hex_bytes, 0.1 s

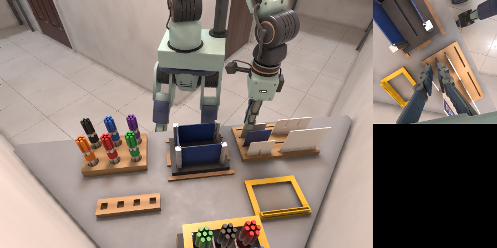R 191 478 458, 0 100 0, 16 0 99, 13. Base. Camera 625, 0 73 68, 100 0 0

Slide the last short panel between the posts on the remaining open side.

77081682C8027FA72AE7D800800800
